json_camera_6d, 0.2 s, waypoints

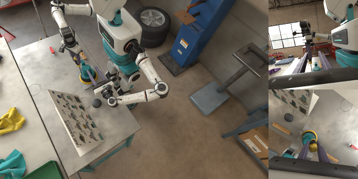R -411 -207 1160, -8 46 88, -85 -50 18, 33. L -271 -125 1055, -55 -78 29, 83 -46 32, 48. Base. Camera 1203, 8 -46 -88
{"right": {"position": [-0.411, -0.207, 1.160], "rotation": [-0.525, 0.732, -0.433, -0.847, -0.500, 0.182], "gripper": 0.033}, "left": {"position": [-0.271, -0.125, 1.055], "rotation": [0.117, -0.415, -0.902, 0.825, -0.465, 0.321], "gripper": 0.048}, "base": [0.000, 0.000, 0.000]}

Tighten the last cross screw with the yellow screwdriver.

{"right": {"position": [-0.411, -0.205, 1.162], "rotation": [-0.544, 0.721, -0.430, -0.834, -0.517, 0.190], "gripper": 0.000}, "left": {"position": [-0.271, -0.125, 1.055], "rotation": [0.115, -0.418, -0.901, 0.820, -0.472, 0.323], "gripper": 0.048}, "base": [0.000, 0.000, 0.000]}
